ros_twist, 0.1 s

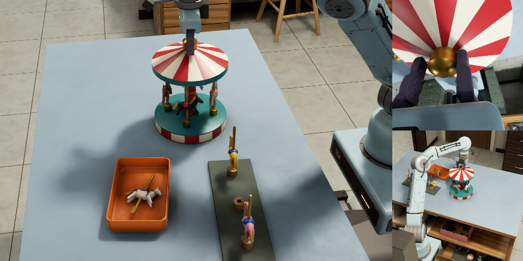R 587 -109 1047, 0 0 -100, -11 -99 0, 42. Camera 749 939 1622, -13 -77 -62, -99 17 0

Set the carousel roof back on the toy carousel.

twist: {linear: {x: 0.038, y: 0.002, z: -0.002}, angular: {x: 0.00, y: 0.00, z: 1.94}}
gripper: {position: 0.042}
